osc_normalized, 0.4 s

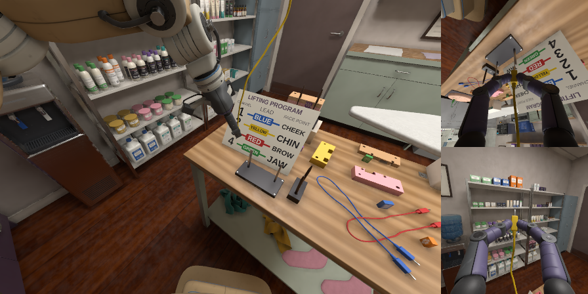R 463 -7 719, 82 53 22, 55 -84 -1, 6, tips 0 -12 146, 0 11 146. L 452 19 208, 20 -38 -91, 92 39 4, 5, tips 0 10 145, 0 -11 146. Base. Camera 113 12 460, 72 11 -69, 14 -99 0

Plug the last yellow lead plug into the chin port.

[0.096, -0.233, -0.434, -0.163, 0.378, -0.079, 1.00, 0.000, 0.047, -0.025, 0.000, -0.059, -0.047, 0.011, 0.075, 0.264, -0.184, -0.166, 0.176, 1.00, 0.000, 0.000, 0.000, 0.000, 0.000, 0.000, 0.000, 0.000, 0.000]
